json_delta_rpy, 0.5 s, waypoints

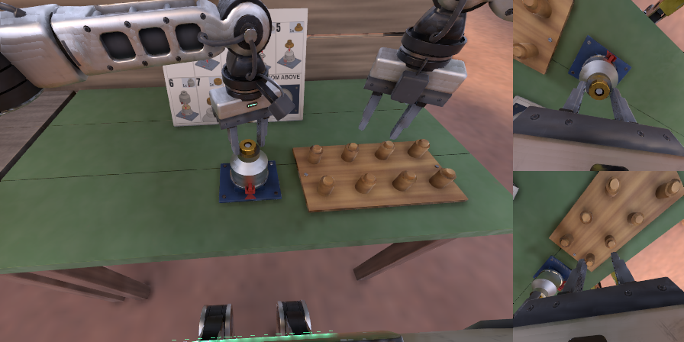R 406 -249 177, 0 0 -100, -50 -87 0, 45. L 419 0 131, 0 0 -100, -37 93 0, 46. Base. Head -3 52. Camera 115 -3 424, 62 -3 -78, -4 -100 0

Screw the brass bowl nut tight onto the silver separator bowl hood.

{"right": {"position": {"x": 0.0, "y": 0.0, "z": -0.1}, "rotation": {"roll": 0.1, "pitch": 0.1, "yaw": 0.0}}, "left": {"position": {"x": 0.0, "y": -0.2, "z": 0.3}, "rotation": {"roll": -0.3, "pitch": 0.2, "yaw": 60.3}}, "base": {"forward": -0.2, "left": 0.1, "turn_left": 0.0}, "head": {"pan": 0.1, "tilt": -0.1}}
